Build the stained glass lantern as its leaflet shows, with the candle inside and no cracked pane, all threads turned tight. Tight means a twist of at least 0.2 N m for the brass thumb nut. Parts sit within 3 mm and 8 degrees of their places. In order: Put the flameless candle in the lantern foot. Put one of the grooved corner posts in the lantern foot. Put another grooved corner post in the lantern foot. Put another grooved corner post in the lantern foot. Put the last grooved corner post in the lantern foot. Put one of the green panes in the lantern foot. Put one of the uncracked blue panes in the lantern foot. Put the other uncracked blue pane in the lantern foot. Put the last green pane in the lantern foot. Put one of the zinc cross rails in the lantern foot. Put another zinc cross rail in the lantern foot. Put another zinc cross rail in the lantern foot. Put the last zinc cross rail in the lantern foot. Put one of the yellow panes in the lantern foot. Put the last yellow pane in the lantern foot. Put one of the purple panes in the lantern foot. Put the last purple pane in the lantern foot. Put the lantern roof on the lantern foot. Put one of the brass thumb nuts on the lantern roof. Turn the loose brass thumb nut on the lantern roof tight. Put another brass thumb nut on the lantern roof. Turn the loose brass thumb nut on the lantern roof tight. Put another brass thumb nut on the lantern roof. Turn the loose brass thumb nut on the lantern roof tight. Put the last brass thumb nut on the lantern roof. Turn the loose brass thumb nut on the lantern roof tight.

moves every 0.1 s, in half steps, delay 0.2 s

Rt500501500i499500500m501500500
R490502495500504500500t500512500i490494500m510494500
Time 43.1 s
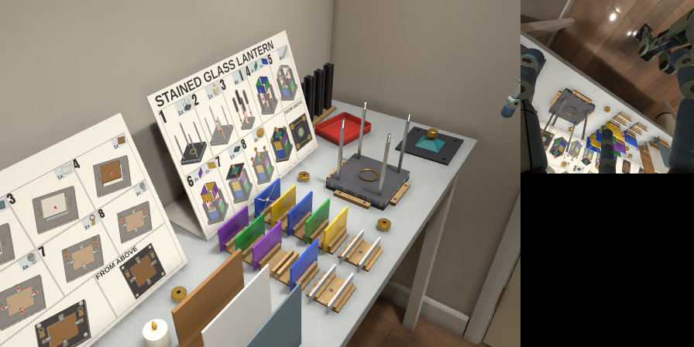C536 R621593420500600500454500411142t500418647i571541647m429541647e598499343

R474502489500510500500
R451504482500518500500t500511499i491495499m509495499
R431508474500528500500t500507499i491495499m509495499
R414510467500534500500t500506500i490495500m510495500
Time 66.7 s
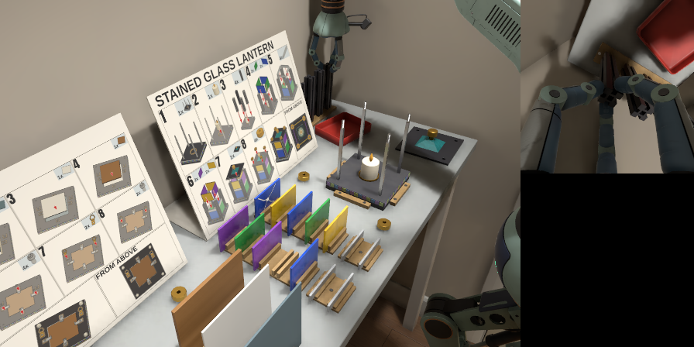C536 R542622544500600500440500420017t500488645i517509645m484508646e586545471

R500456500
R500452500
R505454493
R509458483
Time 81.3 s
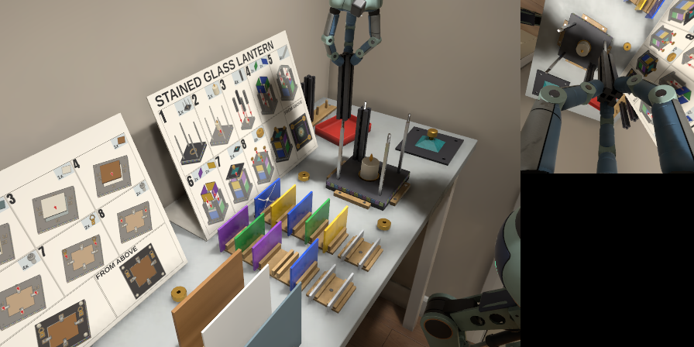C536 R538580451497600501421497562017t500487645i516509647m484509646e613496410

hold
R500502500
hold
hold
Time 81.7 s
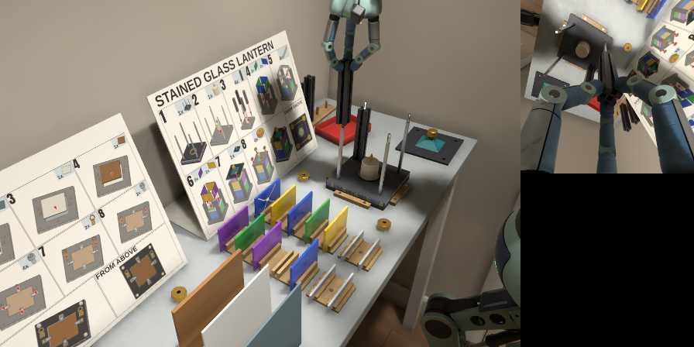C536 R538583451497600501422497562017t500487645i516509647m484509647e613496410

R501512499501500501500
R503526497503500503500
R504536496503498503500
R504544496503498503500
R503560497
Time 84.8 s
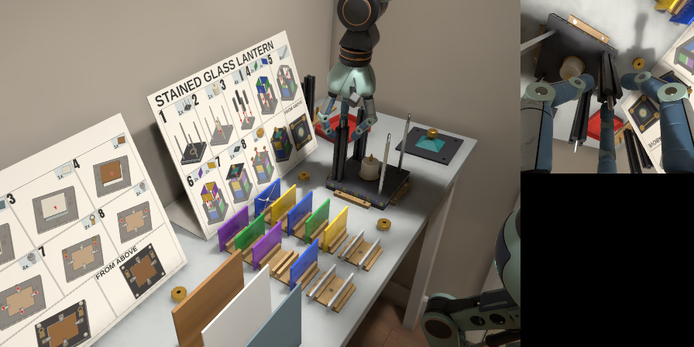C536 R538619450495600503421494561037t500474647i523513646m477513647e600500417

R499448501
R500458508
R502476520
R504494540499500499500
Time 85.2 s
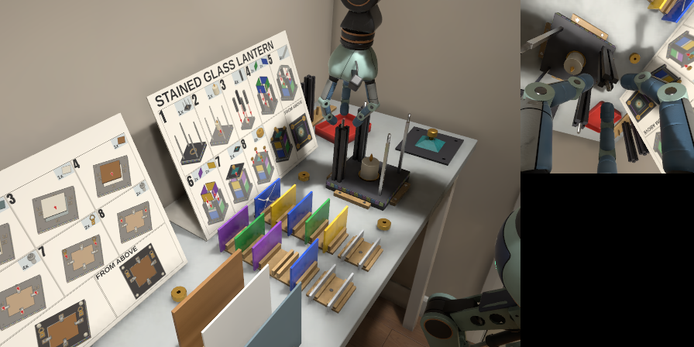C536 R538609450495600503421494561037t500473647i523513646m477513647e605498414

R504504558
R506510578497502497500
R507510591499502496500
R505512598499500496500
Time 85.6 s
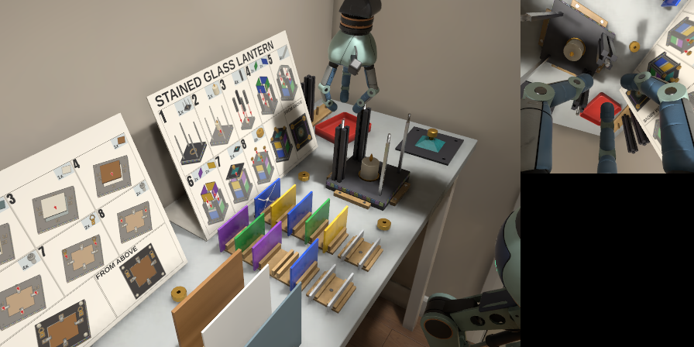C536 R539606458495600503421495561037t500473647i523513646m477513647e604499416

R502512601499500496500
R496512600
R491512597500500497500
R485512597
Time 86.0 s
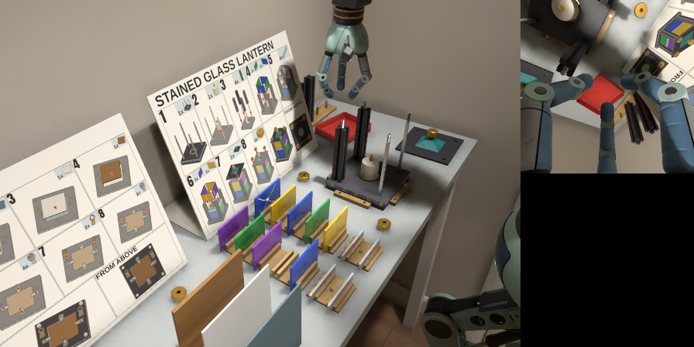C536 R540609479499600500421499562037t500473647i523513646m477513647e596504427

R478512595
R473512595
R469512590
R469512582
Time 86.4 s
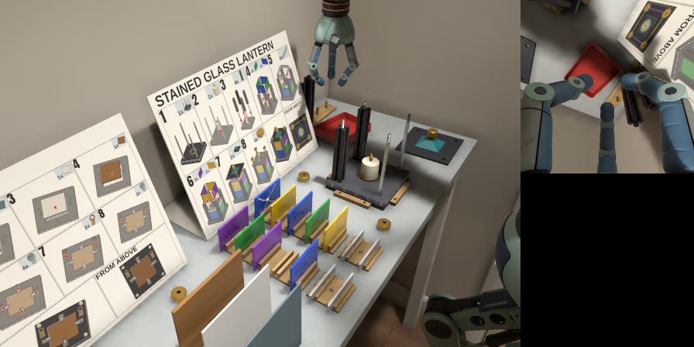C536 R537611501500600499421500562037t500473647i523513646m477513647e589514441

R474510569501502501500
R480506550
R485504535
R493504517
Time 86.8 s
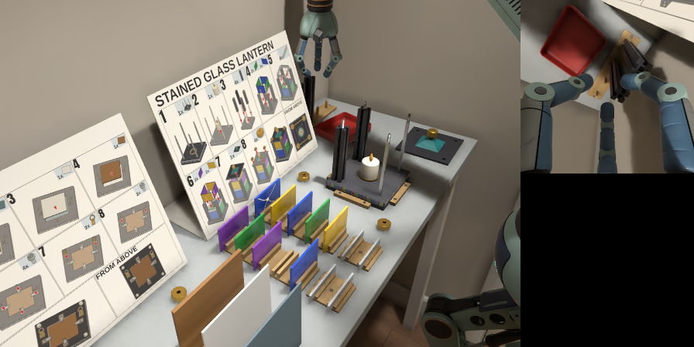C536 R530614519500600499422500562037t500473647i523513646m477513647e583528454

R498502504501500499500
hold
hold
R496508501500498500500
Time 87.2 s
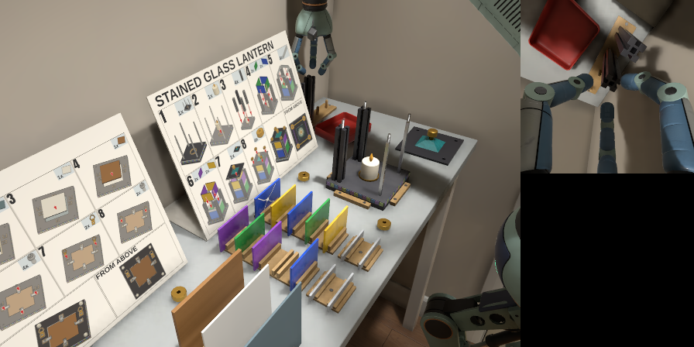C536 R529614524500600500422500562037t500473647i523513646m477513647e581532457

R493518504500496500500
R494524503500496500500
R497524500
R500524500
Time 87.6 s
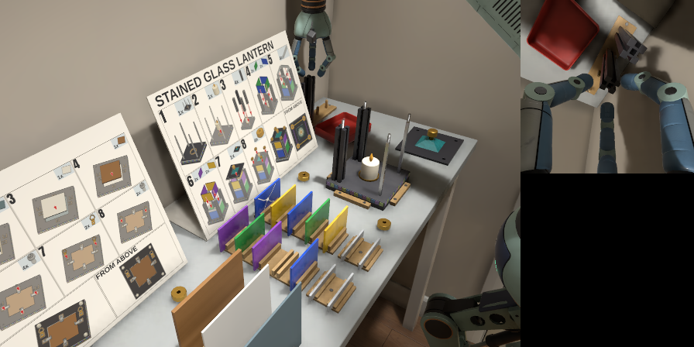C536 R528616524500600500421500562037t500473647i523513646m477513647e580534458

R500520500
R500512500
hold
hold
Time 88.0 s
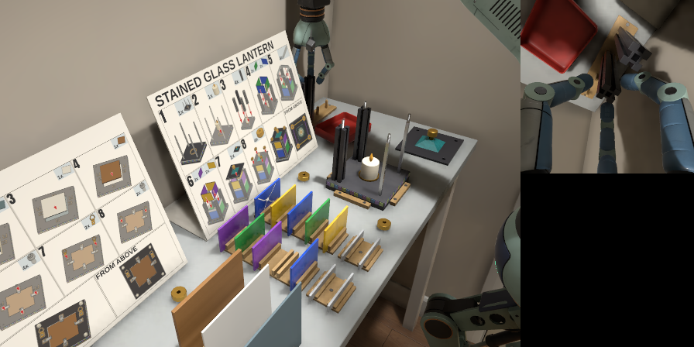C536 R528621524500600500420500561037t500473647i523513646m477513647e579535459

Rt500505500i496498500m504497500
hold
Rt500505500i496498500m504497500
Rt500505500i496498500m505498500
Rt500505500i496498500m505498500
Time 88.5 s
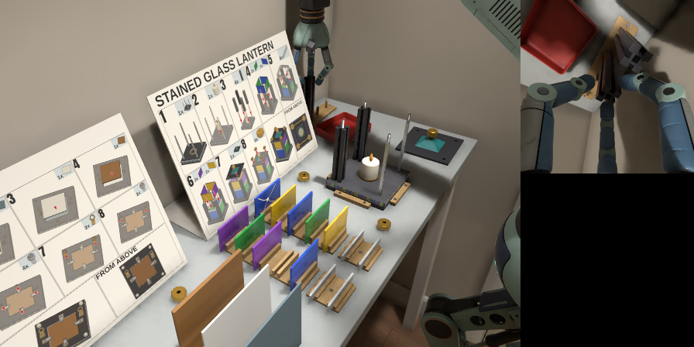C536 R527622524500600500420500561031t500477647i521512646m480511647e579535459

Rt500505500i496498500m505498500
Rt500505500i500501500m501500500
Rt500505500i500501500m500500499
Rt500503498i494497497m506497497
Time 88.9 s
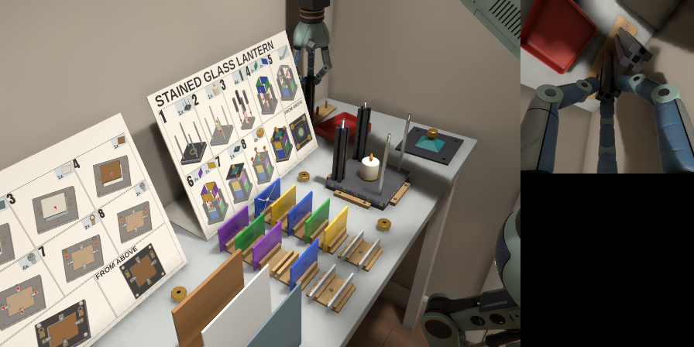C536 R527622524500600500420500561023t500482647i518510647m483509647e579535459

Rt500507496i486492493m514492493
Rt500511494i479488489m521488489
Rt500513493i479489488m521489488
Ri479490489
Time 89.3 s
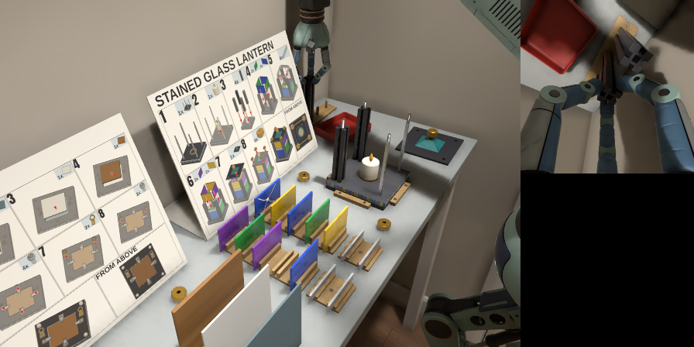C536 R528622524500600500420500561020t500485646i518509646m484509647e579535459

Ri480491489m521492489
hold
hold
R500482500
R500464500
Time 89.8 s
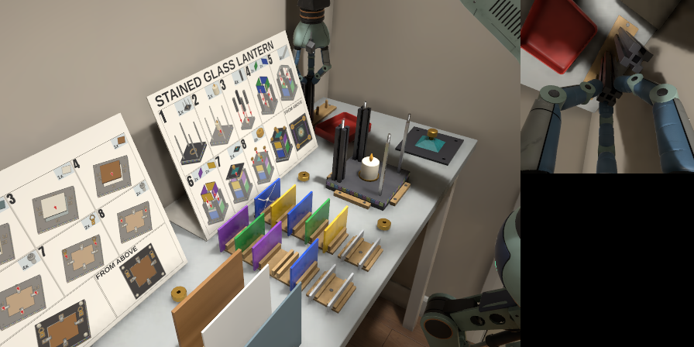C536 R527622524500600500420500561017t500486645i517508646m485507646e579535459

R501452499i479492489
R503450497
R508456490
R517464480
